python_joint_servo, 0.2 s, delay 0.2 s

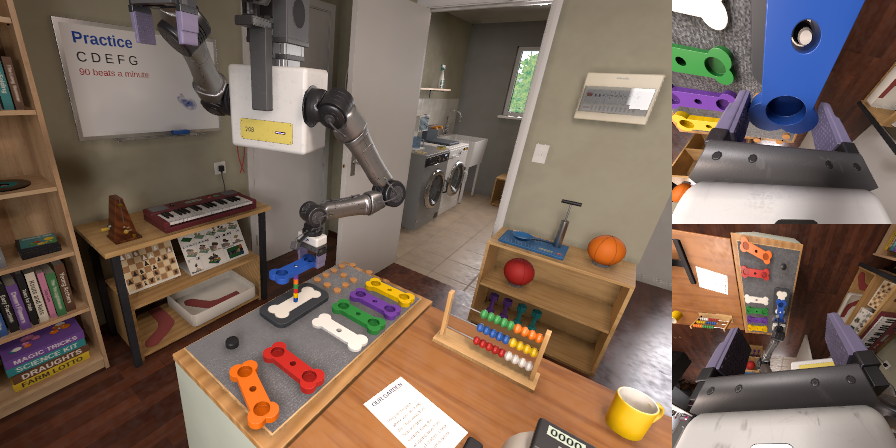R joints 124 -19 -108 21 -50 110 -138, 569 100 818, 0 0 -100, 0 -100 0, 94. L joints -33 29 -25 131 8 -89 19, 149 217 171, 0 0 -100, -31 -95 0, 75. Torso joints 719. Base. Camera 1116 670 763, -86 -33 -39, -38 92 6
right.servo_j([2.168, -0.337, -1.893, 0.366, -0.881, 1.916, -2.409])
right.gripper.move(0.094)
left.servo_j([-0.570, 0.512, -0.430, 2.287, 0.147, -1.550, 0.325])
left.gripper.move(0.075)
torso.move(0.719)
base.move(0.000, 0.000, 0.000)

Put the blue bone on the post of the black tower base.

right.servo_j([2.168, -0.337, -1.893, 0.364, -0.881, 1.916, -2.410])
left.servo_j([-0.556, 0.491, -0.448, 2.149, 0.130, -1.432, 0.308])
left.gripper.move(0.064)
